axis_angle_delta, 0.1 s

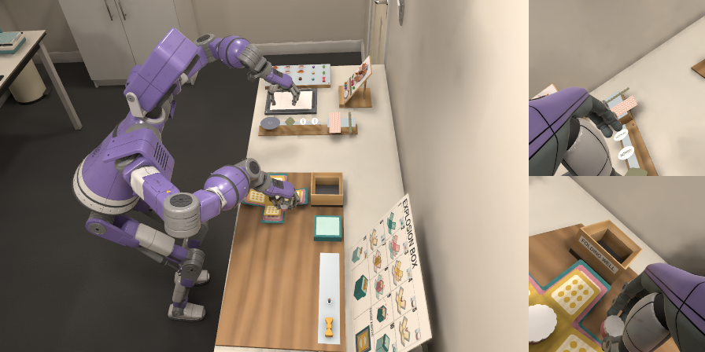R 523 -175 59, 1 -1 -100, 99 12 1, 22, tips 15 29 124, 24 66 125, 6 65 125, -10 42 58. L 532 244 174, 0 0 -100, -100 0 0, 61, tips 14 -9 125, 24 -85 126, 6 -85 125, -10 -40 66. Base. Camera 597 -1232 1269, -8 70 -71, 100 2 -10

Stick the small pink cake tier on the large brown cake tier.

right position: -2.1 4.5 -0.1; rotation: 0.36 0.61 0.71 0.7; gripper: 0.7; thumb: 0.1 0.7 -0.2; index: -0.1 -0.5 -0.1; middle: 0.0 -0.3 -0.1; ring: 0.0 -0.1 0.0
left position: 0.0 0.0 -0.1; rotation: -0.72 0.67 -0.21 0.1; gripper: 6.0; thumb: 0.0 0.0 0.0; index: 0.0 -0.1 0.0; middle: 0.0 0.0 0.0; ring: 0.0 0.0 0.0
base: 0.0 0.0 0.0
